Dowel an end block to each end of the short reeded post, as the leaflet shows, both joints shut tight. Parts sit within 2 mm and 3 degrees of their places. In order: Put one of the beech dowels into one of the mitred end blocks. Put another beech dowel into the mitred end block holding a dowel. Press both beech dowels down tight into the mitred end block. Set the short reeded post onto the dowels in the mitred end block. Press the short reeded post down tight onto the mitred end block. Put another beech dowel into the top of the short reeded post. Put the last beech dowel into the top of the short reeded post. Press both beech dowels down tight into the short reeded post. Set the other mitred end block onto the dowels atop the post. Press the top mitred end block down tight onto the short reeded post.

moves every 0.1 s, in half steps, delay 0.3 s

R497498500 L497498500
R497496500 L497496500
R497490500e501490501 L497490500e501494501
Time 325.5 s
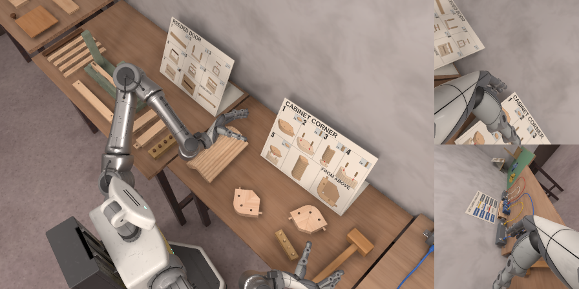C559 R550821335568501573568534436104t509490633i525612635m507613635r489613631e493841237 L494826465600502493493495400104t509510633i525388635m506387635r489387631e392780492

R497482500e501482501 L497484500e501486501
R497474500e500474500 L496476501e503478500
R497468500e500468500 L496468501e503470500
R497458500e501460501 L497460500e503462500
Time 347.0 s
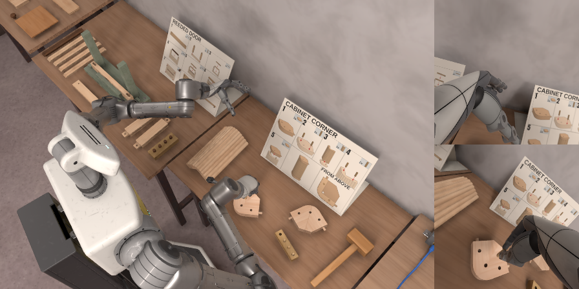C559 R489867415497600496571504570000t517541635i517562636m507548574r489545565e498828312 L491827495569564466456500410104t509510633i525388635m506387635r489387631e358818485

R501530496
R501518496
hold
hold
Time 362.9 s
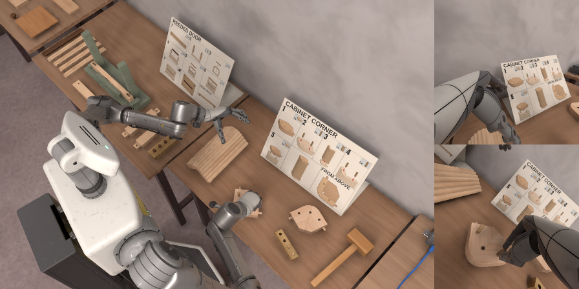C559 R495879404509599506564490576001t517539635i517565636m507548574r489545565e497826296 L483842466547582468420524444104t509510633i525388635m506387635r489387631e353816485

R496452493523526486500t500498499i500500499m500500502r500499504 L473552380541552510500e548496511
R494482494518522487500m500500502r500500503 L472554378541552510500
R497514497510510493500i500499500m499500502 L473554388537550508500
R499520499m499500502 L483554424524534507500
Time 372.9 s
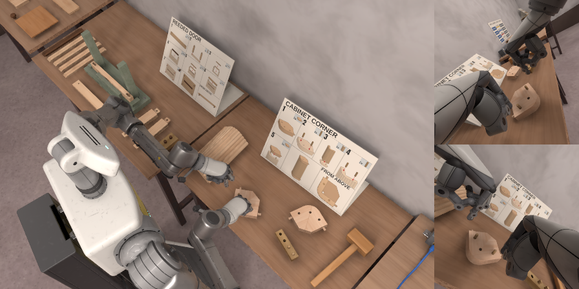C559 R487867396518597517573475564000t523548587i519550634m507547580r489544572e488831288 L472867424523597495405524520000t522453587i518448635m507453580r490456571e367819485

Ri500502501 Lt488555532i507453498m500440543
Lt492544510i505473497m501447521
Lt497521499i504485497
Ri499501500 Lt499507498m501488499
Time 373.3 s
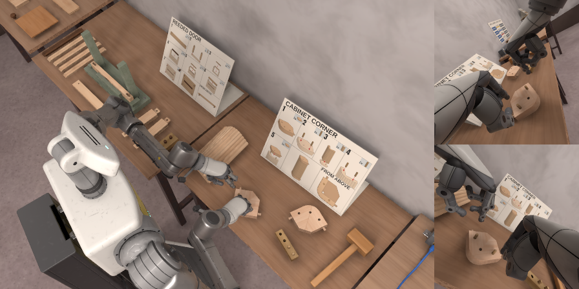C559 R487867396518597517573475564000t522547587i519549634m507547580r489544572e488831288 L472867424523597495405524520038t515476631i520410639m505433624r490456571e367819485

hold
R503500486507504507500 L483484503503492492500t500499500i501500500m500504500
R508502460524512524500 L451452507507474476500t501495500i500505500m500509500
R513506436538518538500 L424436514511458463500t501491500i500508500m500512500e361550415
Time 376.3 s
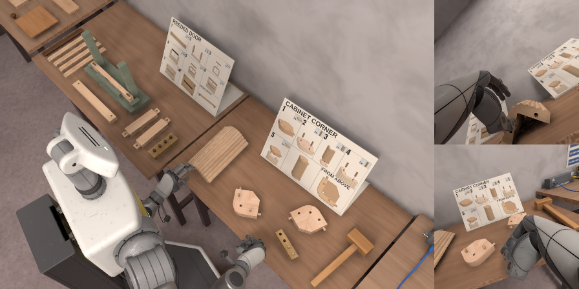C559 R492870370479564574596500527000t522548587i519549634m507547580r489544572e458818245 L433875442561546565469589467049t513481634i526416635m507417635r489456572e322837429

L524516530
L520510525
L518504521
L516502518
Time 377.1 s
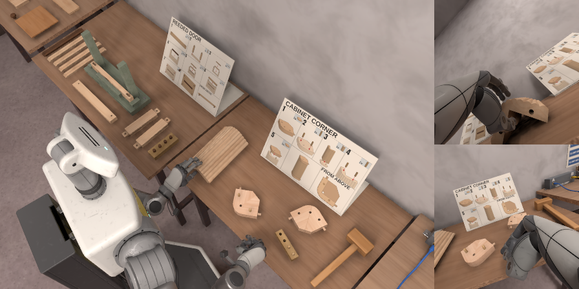C559 R492870370479564574596500527000t522548587i519549634m507547580r489544572e458818245 L441880451561545565469589467049t513481634i526416635m507417635r489456572e329840433

hold
hold
hold
hold
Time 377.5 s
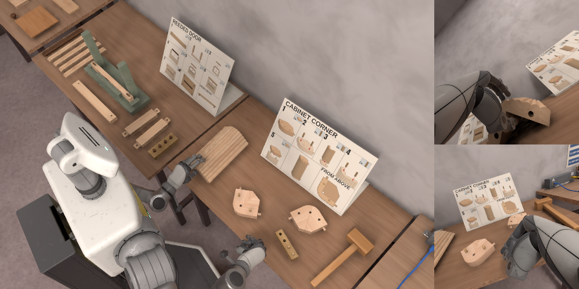C559 R492870370479564574596500527000t522548587i519549634m507547580r489544572e458818245 L444879454561545565469589467049t513481634i526416635m507417635r489456572e331840435

Lt500499500i500502500m500502500
Lt501496500i500505500m500505500
hold
Lt501496500i500505500m500505500
Lt500497500i500505500m500505500
Lt500497500i500505500m500505500
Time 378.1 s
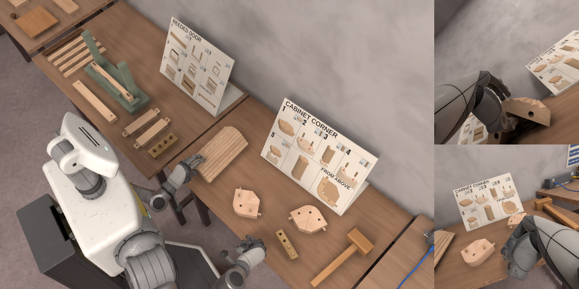C559 R492870370479564574596500527000t522548587i519549634m507547580r489544572e458818245 L444879454561546565469589467046t514480634i526418635m507419635r489456572e331840435

Li500505500m500505500
Lt500497500i500505500m500505500
Lt500497501i499500500m500499500
Lt500497501i500499500m500499500
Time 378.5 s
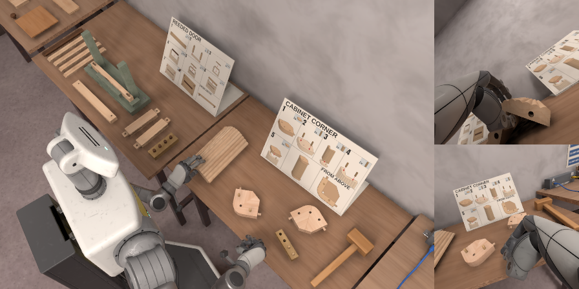C559 R492870370479564574596500527000t522548587i519549634m507547580r489544572e458818245 L444879454561546565469589467035t514476634i526425635m507425635r489456572e331840435

Lt501496501
Lt501494500
Lt501494500
Lt500498500i500502500m500501500
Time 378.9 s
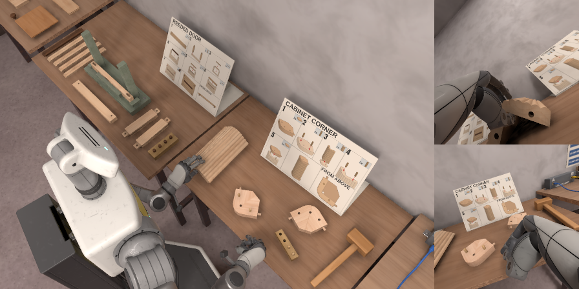C559 R492870370479564574596500527000t522548587i519549634m507547580r489544572e458818245 L444879454561545565469589467031t515473635i526426636m507425636r489456572e331840435

Lt501487496i499508498m500508497r500500498
Lt503474491i498515496m499514495r500500497
Lt504465485i497519494m499518493r500500497
Lt504463483i497520493m499520491r500500497
Lt503468486i498517495m499518493r500500497
Lt504465484i498519494m499520492r500500497
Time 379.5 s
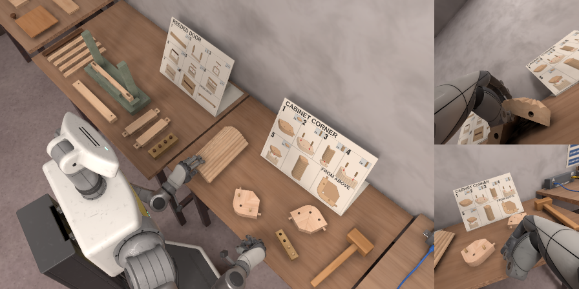C559 R492870370479564574596500527000t522548587i519549634m507547580r489544572e458818245 L444879454561545565469589467024t516467634i526427635m507426635r489456570e332841435

Lt503465483m499521491r500500497
L497498500t503465483r500499497
L499486501t503465484i497519493r500499497
L501472504496500504500t503465484r500499497
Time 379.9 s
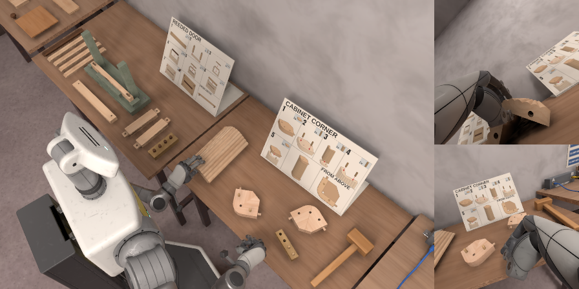C559 R492870370479564574596500527000t522548587i519549634m507547580r489544572e458818245 L444879454561544566470590468022t516466634i526428635m506426635r489456566e332841435

L506456506494500506500t502468486i497518494m500519492r500499497
L508448508493500507500t501474490i498514496m500515494
L513438516492500508500t501474490i498513496m500514494r500499499
L518428521490500507500t502470488i498514496m500515494r500499499
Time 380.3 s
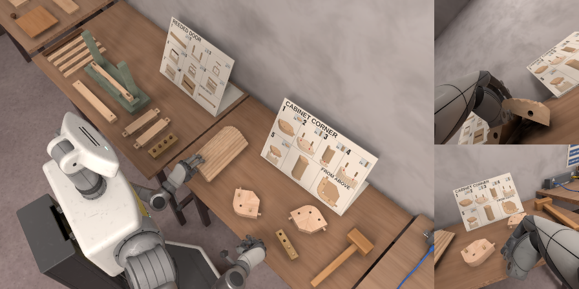C559 R492870370479564574596500527000t522548587i519549634m507547580r489544572e458818245 L444877455561545565470590467021t516465633i526429635m506427635r489455562e331840436

L527420530486500511500t502466485i498516495m500515493
L535416541479500518500t502464484i498516494m500515493
L544412552472500526500t502465484m499515493e528514494
L554410562466500531500t502466484e565522517
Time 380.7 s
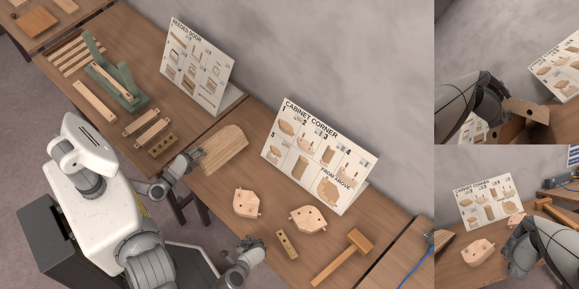C559 R492870370479564574596500527000t522548587i519549634m507547580r489544572e458818245 L447865458558552563465586462019t516465633i525430635m506430634r489454560e328838437

L564416569462500535500t502466484e605522554
L569426572460500537500t502466484e636510587
L572438575460500537500t501466484e654492606
L575448578460500537500t501467484e659474607
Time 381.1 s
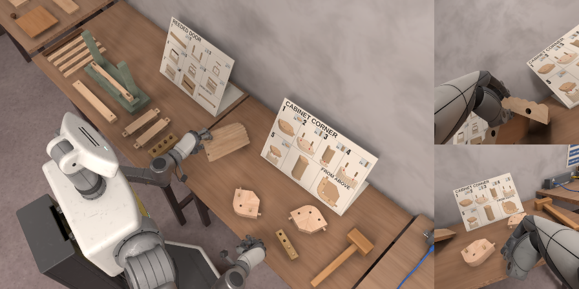C559 R492870370479564574596500527000t522548587i519549634m507547580r489544572e458818245 L456849468547572551451569447018t516464633i526431634m507430634r489454560e333841438

L572460578463500537500t501467484i497517494e650460596
L571470576466500534500t501467484e637450580
L564480569470500530500t501467485e617448563
L557486562472500526500t501467485i498517494e602448551
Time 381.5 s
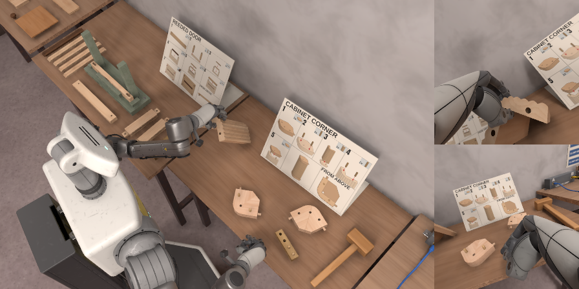C559 R492870370479564574596500527000t522548587i519549634m507547580r489544572e458818245 L470838483525593526437536432017t516464633i526430635m506430634r489454560e363839457

L550492555475498523500t500467485e586450541
L544496549479498518500t500467485
L535496541484500516500t500467485
L528494534487500513500t500467485
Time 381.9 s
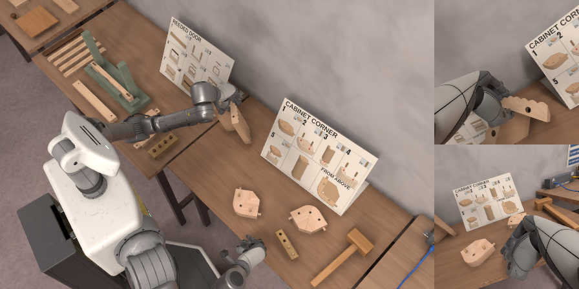C559 R493870370479564574596500527000t522548587i519549634m507547580r489544572e457818245 L483835496503600503431504427017t516464633i525430635m506430634r489454560e388829471

L523496525490500510500t500467485
L518498521492498508500t500467485
L510498513t500467484
Lt499467484
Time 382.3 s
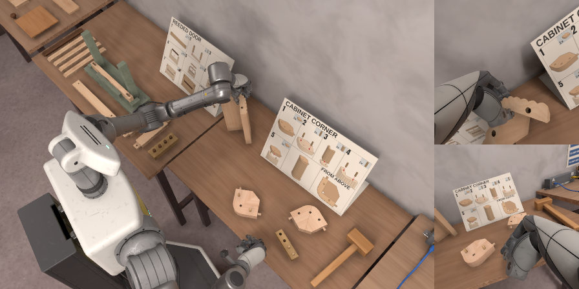C559 R493870370479564574596500527000t522548587i519549634m507547580r489544572e457818245 L491836505490599489432485428018t516464633i525430635m506430634r489454560e401821476

Lt499467485
Lt499467485
Lt499467485
Lt499467484
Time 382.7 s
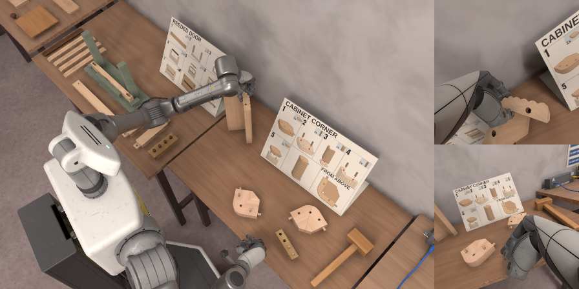C559 R493870370479564574596500527000t522548587i519549634m507547580r489544572e457818244 L494837507486598486433480428018t516464633i525430635m506430634r489454560e405817477

L499494499499500501500t499467484
L497492497t498467485
Lt498467485
Lt498467485
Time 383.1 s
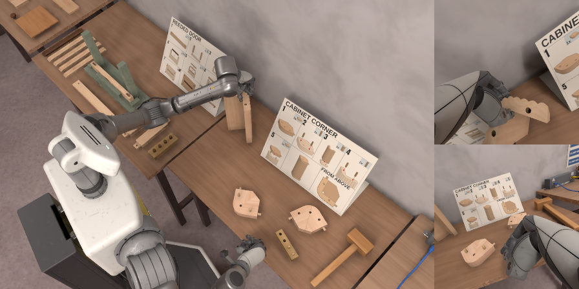C559 R492870370479564574596500527000t522548587i519549634m507547580r489544572e457818245 L494837507486598486433480428018t516464633i525430635m506430634r489454560e405818477

Lt498467484
L497494500t498467484
L497492500t498467485
L497486500t497467485
L499480499t497467485
L499474499t497467485
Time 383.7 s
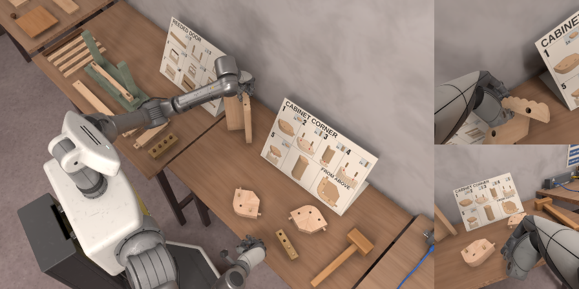C559 R492870370479564574596500527000t522548587i519549634m507547580r489544572e457818244 L494836507486598486433480428018t516464633i525430635m506430634r489454560e405817477

L497470494499504501500t497467485
L497466489499510501500t497467485
L496466479500518500500t497467485
L494466472500526500500t496467485
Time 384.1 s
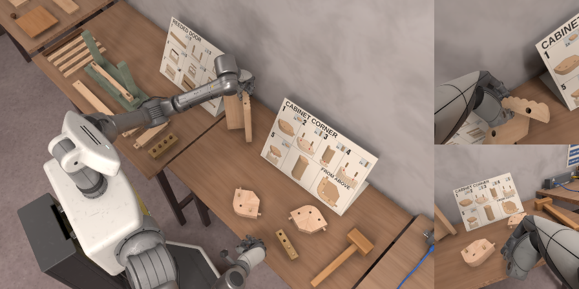C559 R492870370479564574596500527000t522548587i519549634m507547580r489544572e457818244 L494834507486598486433480428018t516464633i525430635m506430634r489454560e406817478

L493468462499536501500t496467485
L494472455497544500500t496467485
L493478445497552500500t496467485
L493482436499560501500t496467485
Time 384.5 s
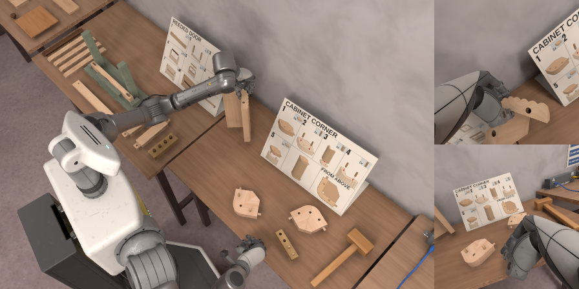C559 R492870370479564574596500527000t522548587i519549634m507547580r489544572e457818245 L493828503484598488425480437018t516464633i525430635m506430634r489454560e406815479

L491484429499564501500t496467485
L491484429499566501500t495467485i498517494
L491486429499566501500t495467485e494490514
L490486428499568501500t495467485e490472530
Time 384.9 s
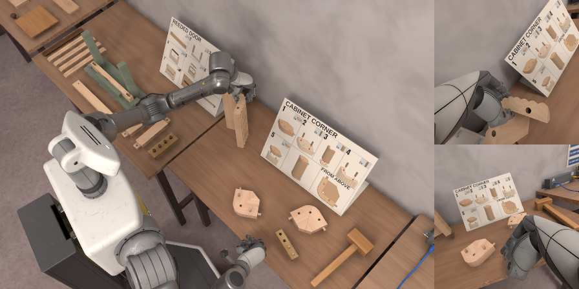C559 R492870370479564574596500527000t522548587i519549634m507547580r489544572e457818245 L492825493481598494408480467018t516464633i525430635m506430634r489454560e404815481

L490486428497566500500t495467485e494470528
L489486429497566500500t495467485
L489488429499566501500t495467485e510472518
L490486428499568501500t495467484e513460524
